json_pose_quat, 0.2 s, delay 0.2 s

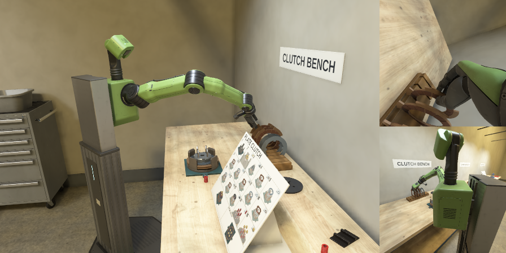R 543 -564 150, 43 -32 -84, 59 81 0, 7, tips 15 35 125, 24 57 126, 6 56 126, -10 40 66. Base. Camera -685 -1370 646, 64 70 -32, 73 -69 -5
{"arm": {"position": [0.543, -0.564, 0.150], "rotation": [0.265, 0.300, 0.912, -0.087], "gripper": 0.007, "thumb": [0.015, 0.035, 0.125], "index": [0.024, 0.057, 0.126], "middle": [0.006, 0.056, 0.126], "ring": [-0.010, 0.040, 0.066]}, "base": [0.000, 0.000, 0.000]}

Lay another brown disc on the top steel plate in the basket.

{"arm": {"position": [0.543, -0.564, 0.149], "rotation": [0.265, 0.300, 0.912, -0.086], "gripper": 0.000, "thumb": [0.015, 0.043, 0.123], "index": [0.023, 0.049, 0.125], "middle": [0.006, 0.050, 0.124]}}
